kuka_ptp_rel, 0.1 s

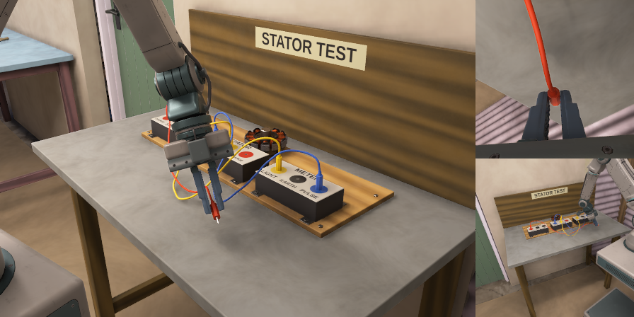R joints -9 36 -10 119 -31 41 -18, 452 -89 82, -19 -44 -88, 73 -66 17, 11. Torso joints 565. Base. Camera -66 -541 491, 72 55 -43, 60 -80 -2

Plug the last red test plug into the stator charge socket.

PTP_REL {A1 -0.24, A2 -1.86, A3 -0.33, A4 0.69, A5 0.16, A6 -2.52, A7 1.61}
GRIP(0.4)
